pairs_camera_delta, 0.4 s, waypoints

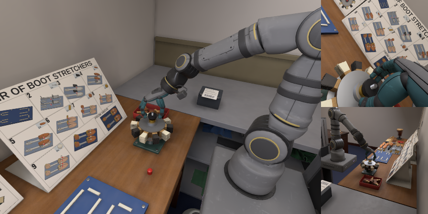R -29 30 624, -4 86 51, -99 -10 9, 42, tips 13 12 104, 20 66 105, 5 66 105. Base. Camera 486, 6 -85 -53

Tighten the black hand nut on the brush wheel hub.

position x=-1 y=-1 z=+0 rotation rx=+3.3 ry=-44.6 rz=-26.8 grip=-1 thumb thumb_x=+0 thumb_y=+0 thumb_z=+0 index index_x=+0 index_y=+0 index_z=+0 middle middle_x=+0 middle_y=+0 middle_z=+0 | base forward=+0 left=+0 turn_left=+0.0
